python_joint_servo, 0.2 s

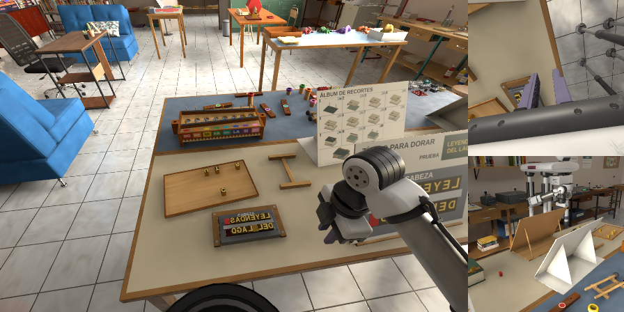R joints 117 80 -70 136 97 -111 -69, 437 -261 140, 1 0 -100, -100 5 -1, 22. Torso joints 600. Base. Head -8 43. Camera 252 -11 597, 72 -10 -69, -14 -99 0
arm.servo_j([2.045, 1.392, -1.222, 2.370, 1.694, -1.935, -1.203])
arm.gripper.move(0.022)
torso.move(0.600)
base.move(0.000, 0.000, 0.000)
head.move(-0.141, 0.755)

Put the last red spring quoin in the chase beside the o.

arm.servo_j([2.044, 1.392, -1.223, 2.370, 1.694, -1.936, -1.202])
base.move(-0.006, -0.036, 0.000)
